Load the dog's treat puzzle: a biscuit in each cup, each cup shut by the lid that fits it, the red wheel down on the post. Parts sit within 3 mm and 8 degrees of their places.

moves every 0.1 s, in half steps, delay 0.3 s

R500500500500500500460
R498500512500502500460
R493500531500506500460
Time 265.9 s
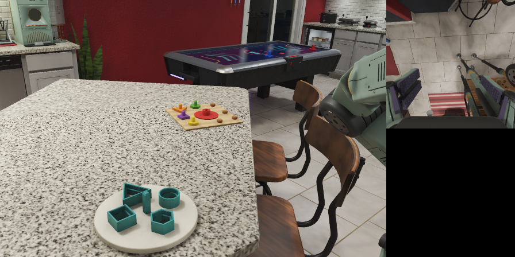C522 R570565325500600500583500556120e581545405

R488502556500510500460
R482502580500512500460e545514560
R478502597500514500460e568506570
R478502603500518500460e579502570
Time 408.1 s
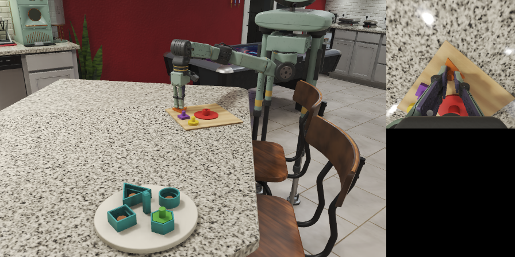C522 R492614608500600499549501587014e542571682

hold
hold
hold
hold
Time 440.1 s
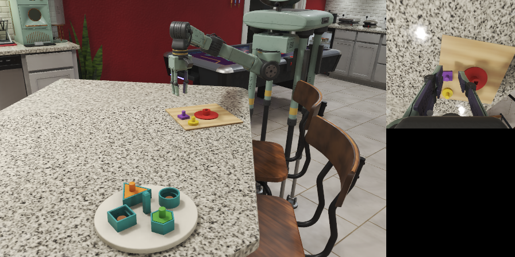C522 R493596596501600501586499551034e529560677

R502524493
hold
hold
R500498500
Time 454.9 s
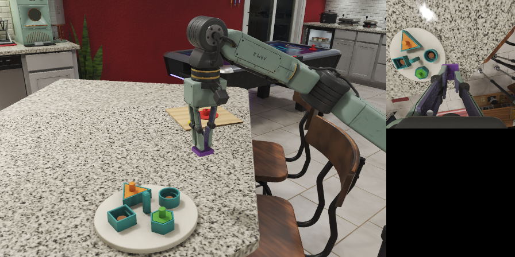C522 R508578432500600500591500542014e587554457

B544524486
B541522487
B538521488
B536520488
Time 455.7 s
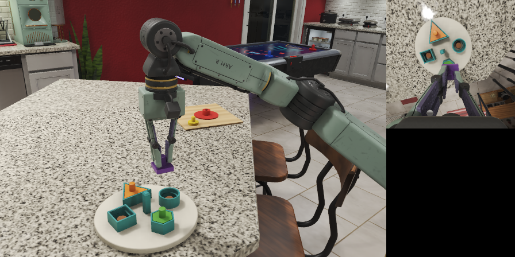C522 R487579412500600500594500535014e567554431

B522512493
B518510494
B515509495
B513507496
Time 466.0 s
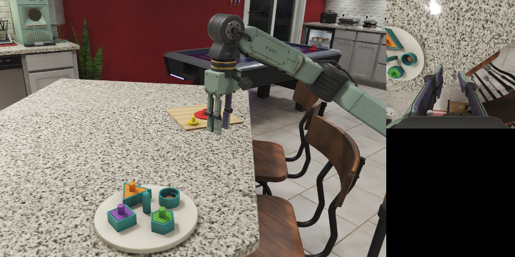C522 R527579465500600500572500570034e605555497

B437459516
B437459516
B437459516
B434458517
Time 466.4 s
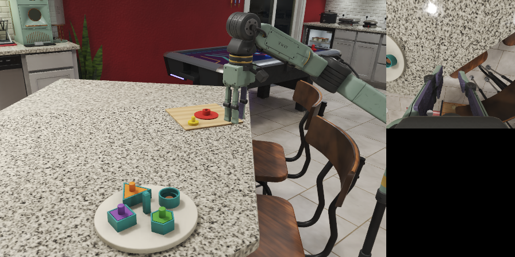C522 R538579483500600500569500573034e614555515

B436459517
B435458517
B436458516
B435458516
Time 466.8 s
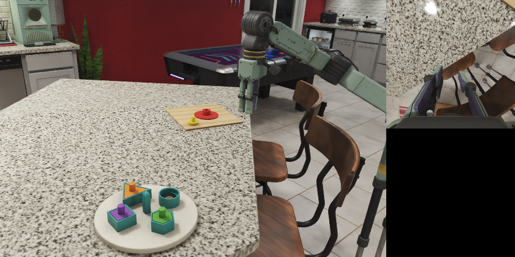C522 R551579504500600500565500576034e625555540

B437459516
B437459517
B437460516
B438461516
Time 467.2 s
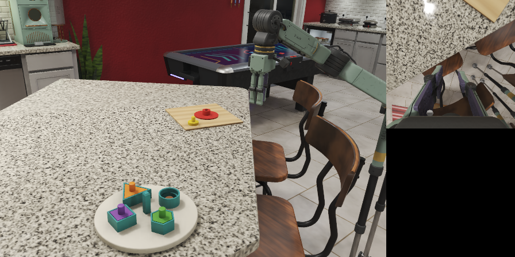C522 R565579530500600500561500579034e638555573

B438460516
B440461515
B441462515
B443464515
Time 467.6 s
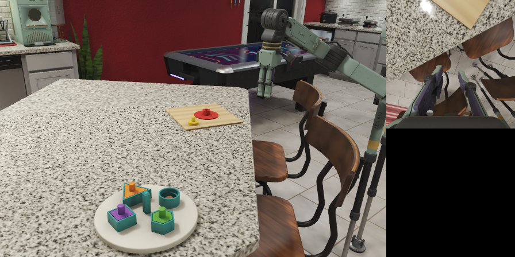C522 R575579552500600500557500582034e646555598

B444464514
B446465514
B446465514
B449468513
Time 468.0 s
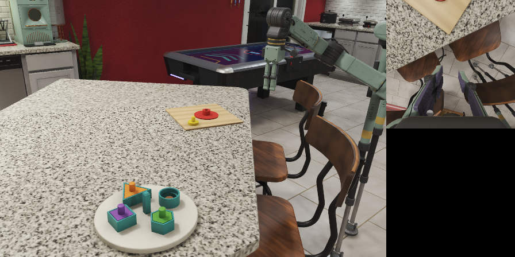C522 R583579570500600500554500584034e651555616

B451469512
B453470512
B455471511
B458473511
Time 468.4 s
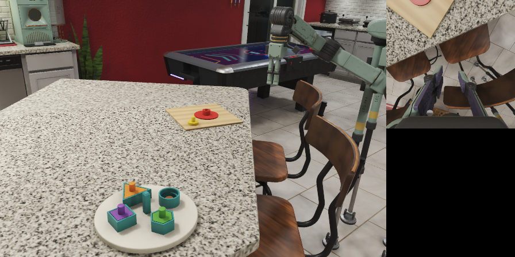C522 R590579590500600500550500587034e656555639

B460474510
B462476510
B464478509
B467479508
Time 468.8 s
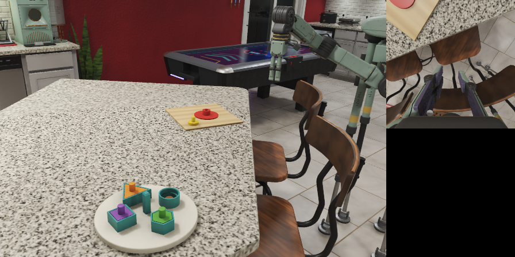C522 R595579607500600500547500588034e660555658

B470481507
B473483507
B476485507
B479486506
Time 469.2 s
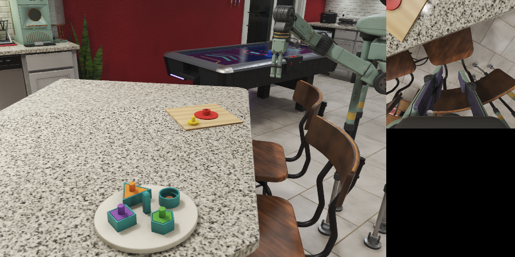C522 R599579621500600500545500590034e662555674

B481488505
B484490504
B487492503
B490493502
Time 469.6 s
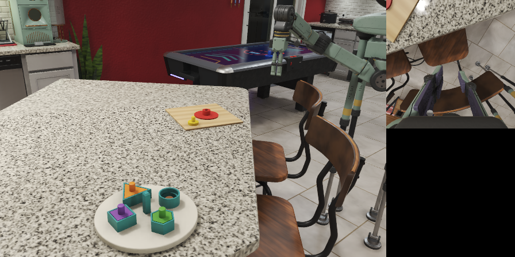C522 R602579631500600500542500591034e664555686

B493495502
B496498501
hold
hold
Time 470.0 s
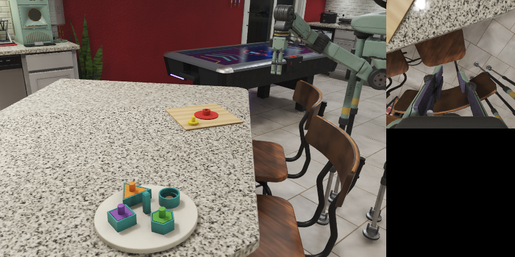C522 R603579636500600500542500591034e664555691

hold
hold
hold
hold
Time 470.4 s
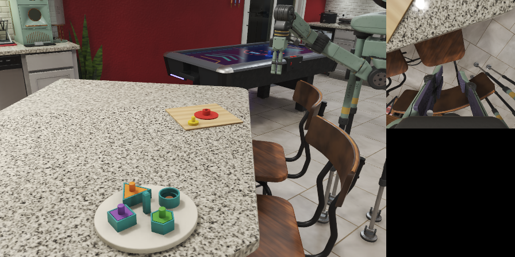C522 R603579636500600500542500591034e664555691

B501498500
B503494499
B505491498
B507487498
B508484498
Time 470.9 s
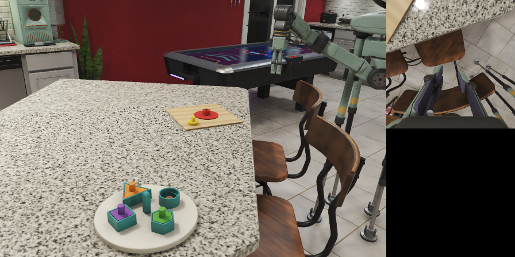C522 R603579636500600500542500591034e664555691

B510481497
B511478496
B513475496
B514473496
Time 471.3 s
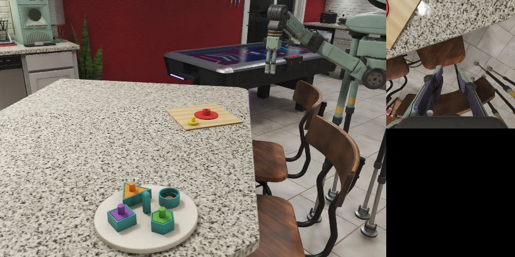C522 R594579639500600500542500591034e656555693

B516470495
B517467494
B518465494
B519463494
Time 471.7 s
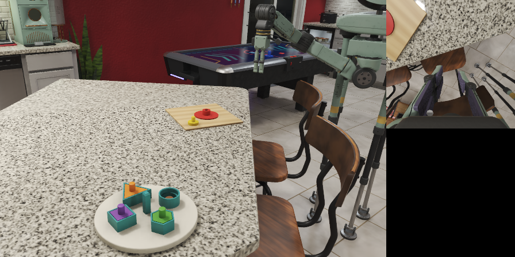C522 R582579642500600500543500590034e646555695

B520462494
B521460494
B522459493
B522458493
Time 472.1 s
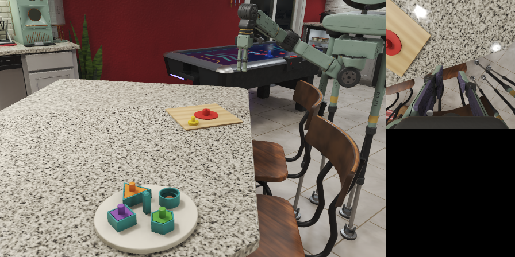C522 R561579649500600500545500589034e624555701

B522456493
B523455493
B524454492
B523455492
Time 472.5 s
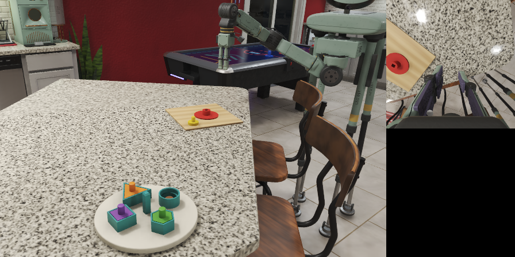C522 R539579656500600500547500588034e603555707

B523454493
B524454493
B523456493
B522457493
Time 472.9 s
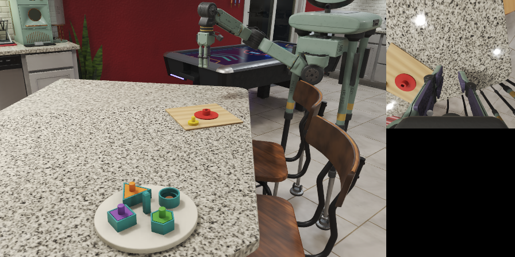C522 R515578665500600500549500587034e581555714

B522457493
B522457493
B521460493
B520462494
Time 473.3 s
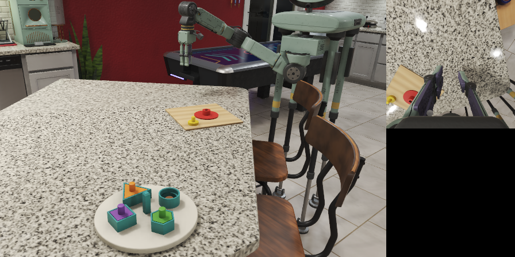C522 R493578673500600500551500586034e559555721

B519463494
B518465494
B517468495
B516470495
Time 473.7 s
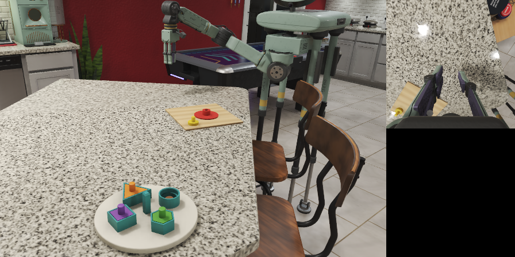C522 R473578681500600500553500585034e540555728

B514473496
B512476496
B511478496
B510481497
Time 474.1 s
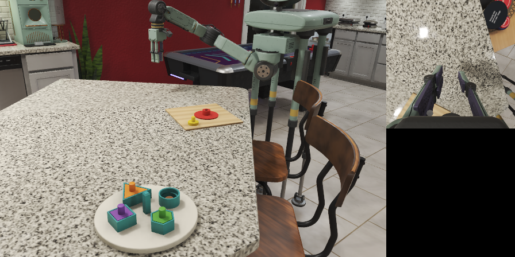C522 R459579687500600500554500584034e529555732

B508485498
B506489498
B505491498
B503494499
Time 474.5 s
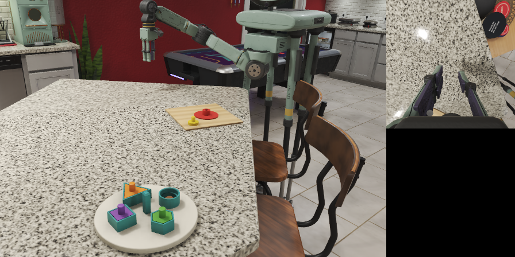C522 R449579692500600500555500584034e518555736

hold
hold
hold
hold
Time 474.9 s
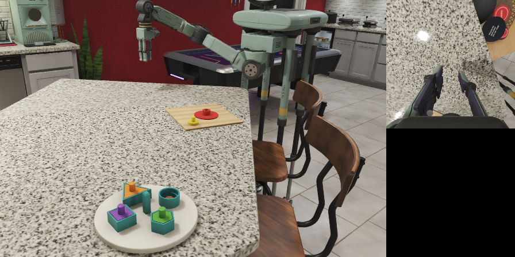C522 R445579693500600500555500584034e514555738

hold
hold
hold
R509502484
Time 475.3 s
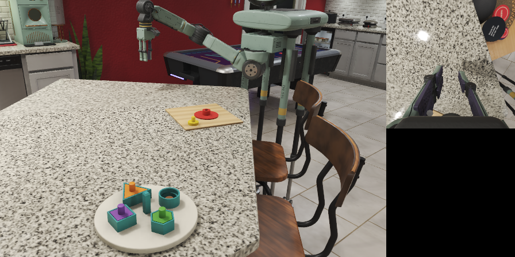C522 R445579693500600500555500584034e514555738

R518504463
R530508439500502500500
R538512423500504500500
R543514412500506500500
R545514407500506500500
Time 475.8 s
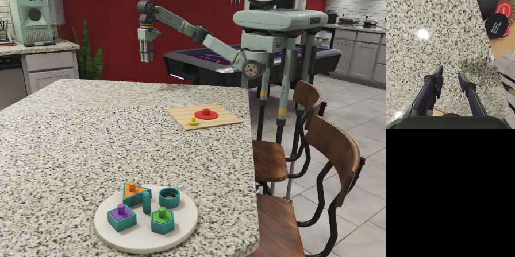C522 R449580686500600500555500583034e514555737

R545514407500506500500
R545514407500506500500
R545514407499506498500
R548514408497506499500
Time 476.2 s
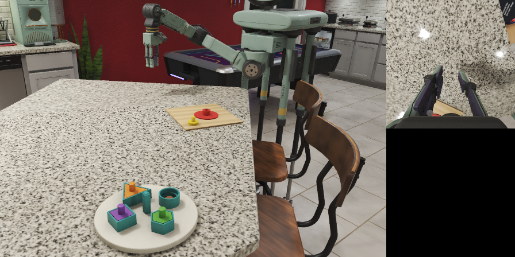C522 R458583666499600501559500581034e512555731

R546514409498506501500
R545514407500504500500
R545514407499504498500
R546514404497506499500
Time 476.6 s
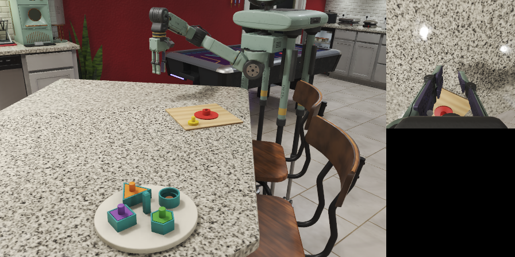C522 R469586646500600500563500578034e510555721

R547514406498506501500
R546514409500506500500
R546514409500506500500
R545514407498506501500
